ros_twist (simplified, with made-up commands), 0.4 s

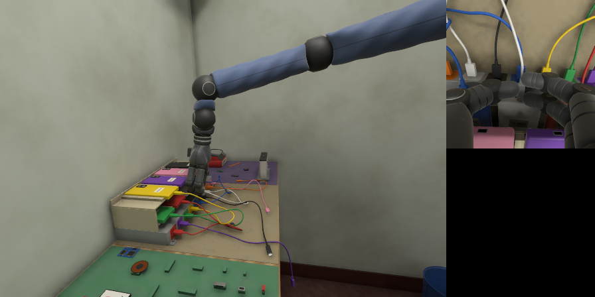R 954 -95 871, 14 6 -99, -28 96 2, 2, tips 0 -13 160, 15 10 162, -15 14 162. Base. Camera 495 499 1200, 49 -84 -23, -87 -49 -5

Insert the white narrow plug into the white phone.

twist: {linear: {x: 0.009, y: 0.003, z: 0.001}, angular: {x: 0.00, y: 0.00, z: 0.00}}
gripper: {position: 0.000}
thumb: {thumb_x: 0.000, thumb_y: 0.012, thumb_z: -0.012}
index: {index_x: 0.000, index_y: -0.013, index_z: -0.009}
middle: {middle_x: 0.000, middle_y: -0.010, middle_z: -0.007}
cmd_vel: {linear: {x: 0.000, y: 0.000}, angular: {z: 0.000}}
